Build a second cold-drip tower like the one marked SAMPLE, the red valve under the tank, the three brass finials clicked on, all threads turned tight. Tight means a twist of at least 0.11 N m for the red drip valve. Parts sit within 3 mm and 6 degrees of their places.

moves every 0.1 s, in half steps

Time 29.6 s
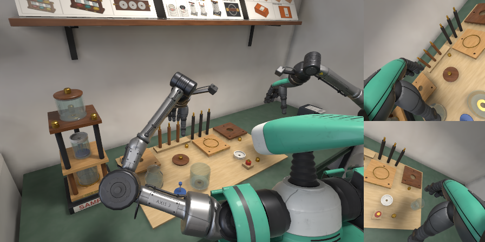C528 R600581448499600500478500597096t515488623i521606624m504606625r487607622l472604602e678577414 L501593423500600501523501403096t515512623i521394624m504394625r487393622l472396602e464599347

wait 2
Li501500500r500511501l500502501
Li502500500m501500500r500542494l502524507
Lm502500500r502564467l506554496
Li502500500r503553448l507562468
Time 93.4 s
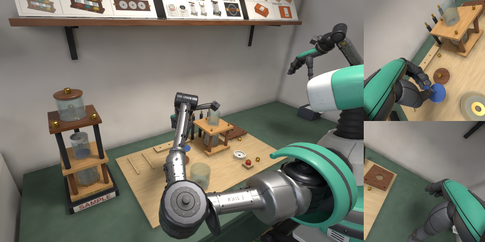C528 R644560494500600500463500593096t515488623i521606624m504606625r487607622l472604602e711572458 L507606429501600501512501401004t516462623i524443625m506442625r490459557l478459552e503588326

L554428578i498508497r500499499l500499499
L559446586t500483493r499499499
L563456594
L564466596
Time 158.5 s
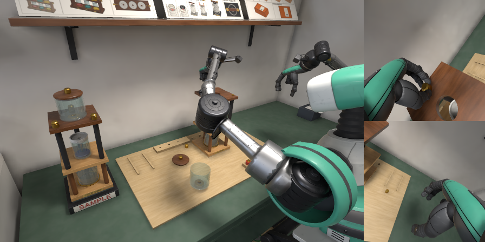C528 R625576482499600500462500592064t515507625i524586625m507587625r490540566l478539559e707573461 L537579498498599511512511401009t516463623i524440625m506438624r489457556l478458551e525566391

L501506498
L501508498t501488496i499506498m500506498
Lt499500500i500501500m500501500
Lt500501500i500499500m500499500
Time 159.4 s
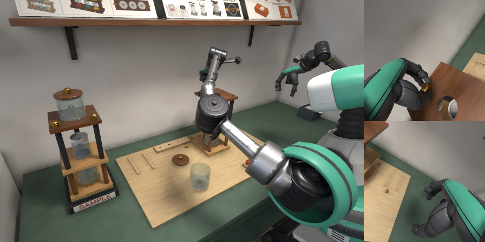C528 R625576482499600500462500592064t515507625i524586625m507587625r490540566l478539559e707573461 L537580498498599511512511401016t516466623i525436625m506434625r489457556l478458551e525566391

L500490500t500502500i499500500m500500499
L500474500t500502500i500501500m500502500
L502454501t500503501r500501502l500501501
L501442498t500503501i500499500l500500503
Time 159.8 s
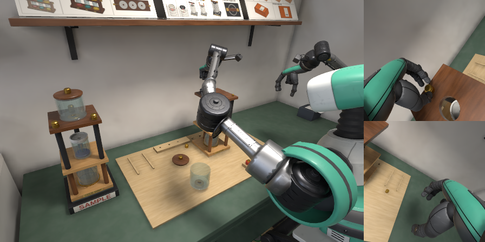C528 R625576482499600500462500592064t515507625i524586625m507587625r490540566l478539559e707573461 L537576498498599510512511401018t515468623i524436625m505435625r489457556l478458551e527564392

L503438499t500503501m501500500r500502506l500501504
L500446500r500501503l501502506
L500462500r500501507
Lt500501500l501501502
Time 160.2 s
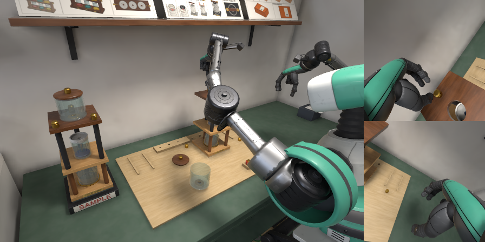C528 R625576482499600500462500592064t515507625i524586625m507587625r490540566l478539559e707573461 L537566498498599510512511401021t515471624i524435625m506435625r490459561l478460556e532560394

Lr500501504l500500502
hold
Lr500500501
L506498502t500504500i500497500m500496500l501500501
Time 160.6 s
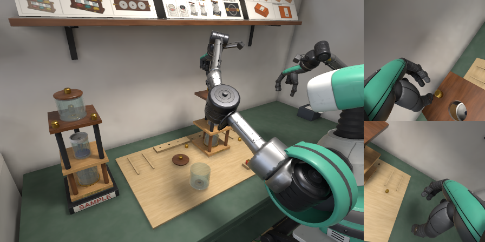C528 R625576482499600500462500592064t515507625i524586625m507587625r490540566l478539559e707573461 L537565498498599511512511401022t515472624i524435625m506435625r490460566l478460559e532559394

L529498514500494500500t500505500i500495500m500494500
L558500528500486500500
L586506545498480499500
L599514551498476499500
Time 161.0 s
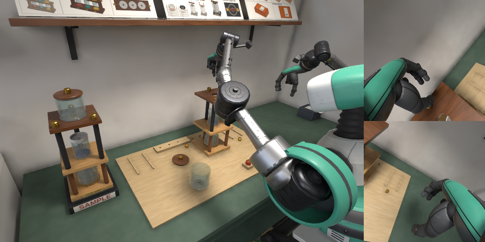C528 R624576482500600500462500592064t515507625i524586625m507587625r490540566l478539559e707573461 L546565503498599510520510403032t515476624i524430625m506430625r490460566l479461559e541558399

L597536550498476499500e594498541
L584560544500478500500
L566584535500480500500
L550602526498482499500
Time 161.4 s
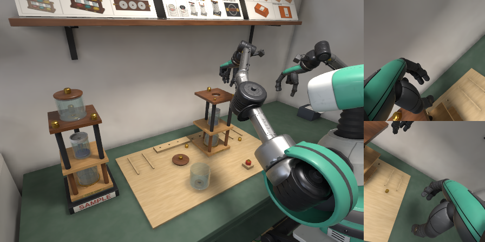C528 R625576482499600500462500592064t515507625i524586625m507587625r490540566l478539559e707573461 L565579512497600508536508407032t515476624i524430625m506429625r490460566l479461559e556560407

L537612521498486499500
L528614516500488500500
L523616512500490500500e489540509
L516616508500492500500
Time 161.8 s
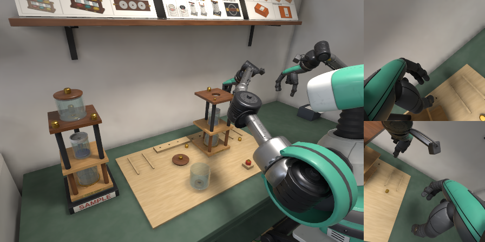C528 R625576482499600500462500592064t515507625i524586625m507587625r490540566l478539559e707573461 L570602516497600507544508410032t515476624i524430625m506429625r490460566l479461559e555569410

L513618505499492497500
L511618504499492497500
L512618502500492500500e497564509
L513618500500494500500e499570508
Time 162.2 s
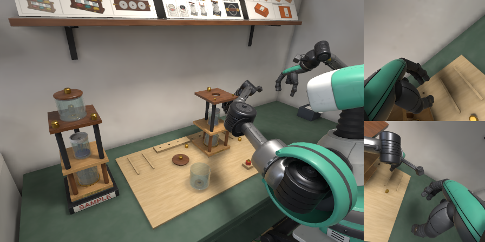C528 R625576482499600500462500592064t515507625i524586625m507587625r490540566l478539559e707573461 L573626517497600506549507413032t515476624i524430625m506429625r490460566l479461559e554579412

L518618496500494500500e506572508
L524614491500492500500e511566506
L534600482500492500500e510562501
L541576472500494500500e503550499
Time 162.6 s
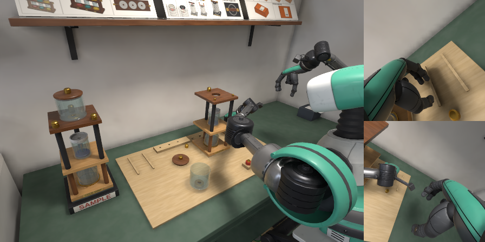C528 R625576482499600500462500592064t515507625i524586625m507587625r490540566l478539559e707573461 L578648514497600506553506415032t515476624i524430625m506429625r490460566l479461559e555593413

L550534460500496500500e491522495
L553502451
L545490456
L535500466
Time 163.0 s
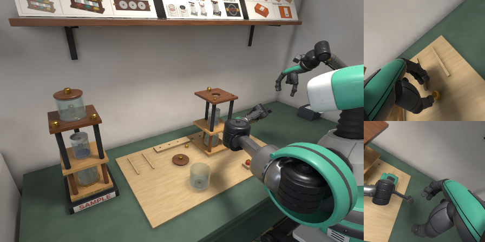C528 R625576482499600500462500592064t515507625i524586625m507587625r490540566l478539559e707573461 L588649506497600506554507416032t515476624i524430625m506429625r490460566l479461559e553596412

L519506481
L507502492
L501498498
hold
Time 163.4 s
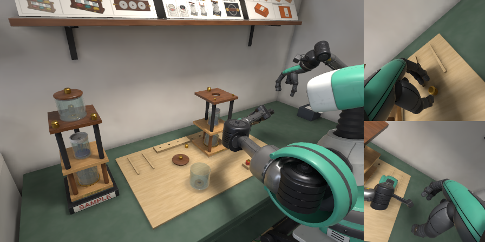C528 R625576482499600500462500592064t515507625i524586625m507587625r490540566l478539559e707573461 L590650504497600506554506416032t515476624i524430625m506429625r490460566l479461559e552596412

hold
hold
L500512500
L500524500e503528497
L498532499
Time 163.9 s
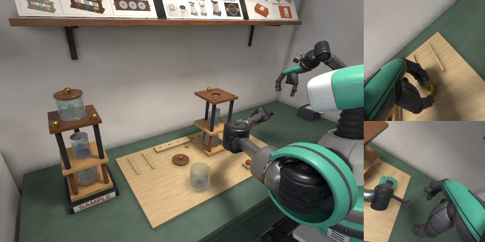C528 R625576482499600500462500592064t515507625i524586625m507587625r490540566l478539559e707573461 L590653504497600505554506416032t515476624i524430625m506429625r490460566l479461559e553598412

L498528499
L500516500
hold
hold
Lt500498500i500502500m500502500
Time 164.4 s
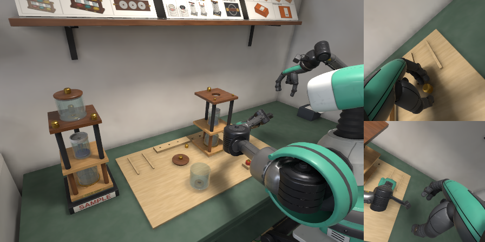C528 R625576482499600500462500592064t515507625i524586625m507587625r490540566l478539559e707573461 L590656504497600505554506416032t515476624i524430625m506429625r490460566l479461559e553601412

Lt500492500i500508500m500507500
Lt500489500i500512500m500511500
Lt500490500m500511500
Lt501493498i499504499m500503499r500500499
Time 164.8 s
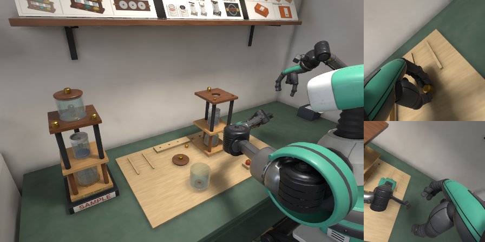C528 R625576482499600500462500592064t515507625i524586625m507587625r490540566l478539559e707573461 L589656504497600506554506416014t515468625i525440626m507439626r490460566l479461559e553601412

Lt502482493i498507497m499507496r500500497l500500498
L499498496t504470486i497513494m499512493
L500484483t503470487i497515494m499514494r500500497l501500497
L500470464t503472487m500514493r500500497
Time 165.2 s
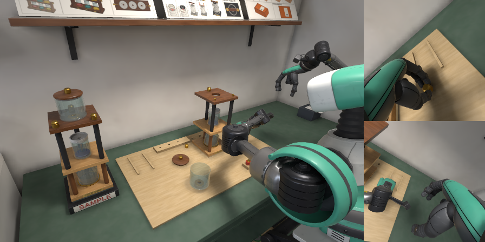C528 R625576482499600500462500592064t515507625i524586625m507587625r490540566l478539559e707573461 L589654502497600506554506416011t516464623i524439625m506439624r490460563l479460557e552601411

L501468430500504500500t503472487i497517493m499515493l501499498
L498470402500508500500r500500497l500500498
L493460392500512500500m499515493l500500498e414482460
L487442396498514499500r500499497l500500498e419470457
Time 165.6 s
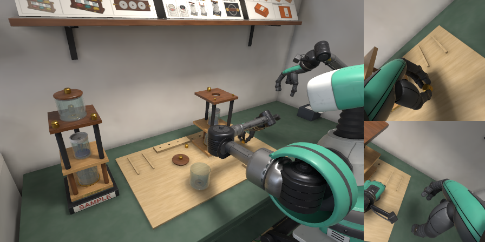C528 R625576482499600500462500592064t515507625i524586625m507587625r490540566l478539559e707573461 L589648487497600507550507414010t516464623i524440625m504439624r490460560l479460555e538599405

L484426406498518499500t502473488i497516494m501513494r500499497l500499498
L479416413497520501500
L477410420497520501500t502474488i497515494r500499498l500499498
L475404426496520501500t502475489m500513494e445458449
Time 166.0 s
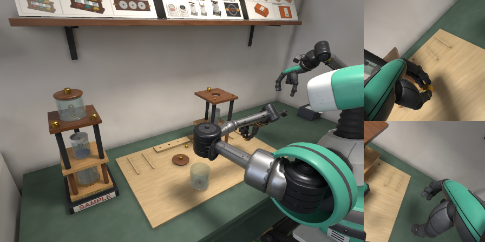C528 R625576482499600500462500592064t515507625i524586625m507587625r490540566l478539559e707573461 L586633469498600508539508408010t516464623i524440625m506439624r490459557l478459552e524592396

L473402431496520499500e451456447
L471398437498522499500t501476490i497514495r500499499l500499499e452458443
L464398445498520499500e456462443
L456396455497520501500i497513495m500512495
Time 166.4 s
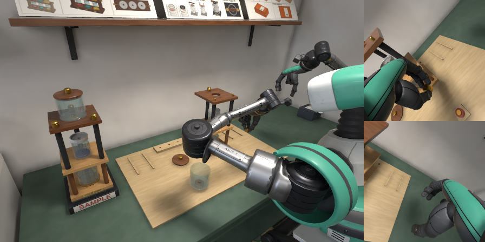C528 R625576482499600500462500592064t515507625i524586625m507587625r490540566l478539559e707573461 L579611455499600507524507403011t515465623i524440625m506439624r490458556l478458551e515584385

L445396470497518501500t501476490
L438396483498516499500
L429400499500512500500t502477490
L423408514500508500500
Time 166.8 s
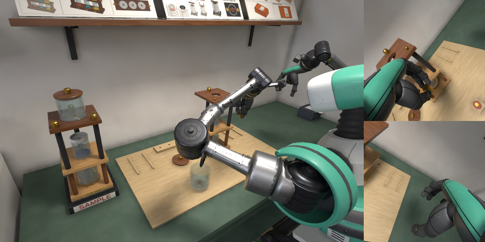C528 R625576482499600500462500592064t515507625i524586625m507587625r490540566l478539559e707573461 L566591453500600507514507401011t514465623i524440625m506439625r490458556l478458551e509579375

L418418529
L416426541498502499500e502476494
L413434548500502500500e506478502
L415444551t502478491i498512495e509480510
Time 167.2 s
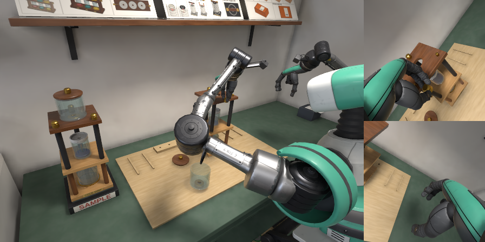C528 R625576482499600500462500592064t515507625i524586625m507587625r490540566l478539559e707573461 L549576461500600506512506401011t514465623i524440625m506439625r490458556l478458551e509574374

L430468544e507488509
L448490533e504500508
L473502518e501506504
Le500500500
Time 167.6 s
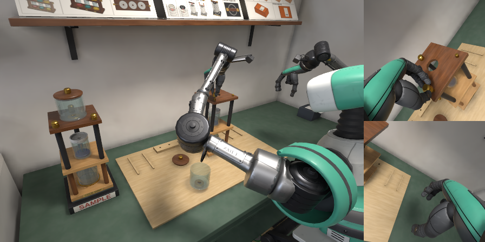C528 R624576482500600500462500592064t515507625i524586625m507587625r490540566l478539559e707573461 L540574466500600506512506401011t514465623i524440625m506439625r490458556l478458551e510574375

hold
hold
hold
hold
